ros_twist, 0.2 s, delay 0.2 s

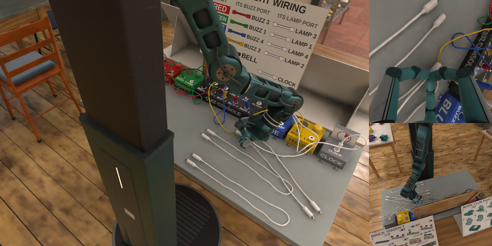R 282 -165 17, 16 53 -83, 95 15 27, 2, tips 0 -11 136, 6 3 134, -9 5 137. Base. Camera -417 -411 781, 57 43 -70, 60 -80 1

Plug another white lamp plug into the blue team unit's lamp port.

twist: {linear: {x: 0.001, y: 0.002, z: 0.003}, angular: {x: 0.00, y: 0.00, z: 0.00}}
gripper: {position: 0.000}
thumb: {thumb_x: 0.000, thumb_y: 0.007, thumb_z: -0.005}
index: {index_x: -0.007, index_y: -0.006, index_z: -0.010}
middle: {middle_x: 0.005, middle_y: 0.000, middle_z: -0.010}
cmd_vel: {linear: {x: 0.000, y: 0.000}, angular: {z: 0.00}}
